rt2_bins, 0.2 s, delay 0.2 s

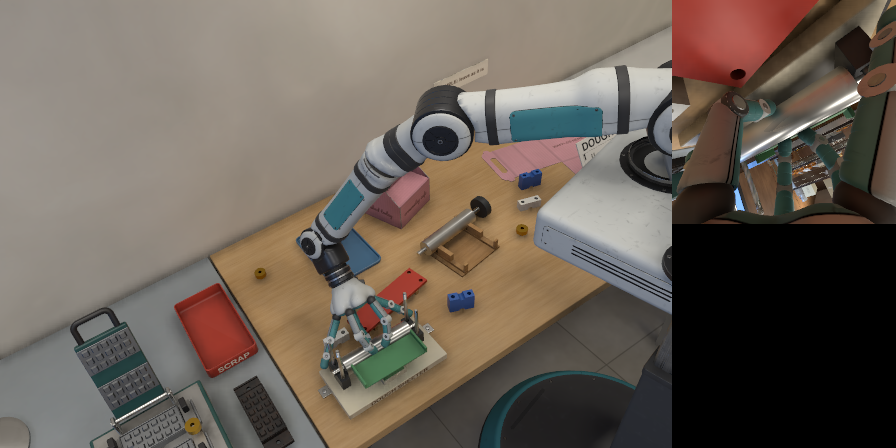R 402 373 816, -72 17 -67, -65 15 74, 39, tips 0 -29 146, 114 -37 128, 14 22 145, -15 22 146, -111 -36 131. Base. Camera -137 824 1846, 58 -44 -69, -69 -71 -13

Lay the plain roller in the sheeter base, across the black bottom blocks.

0 128 128 128 128 128 128 184 128 126 129 128 128 128 129 130 128 127 130 128 128 128 128 128 128 128
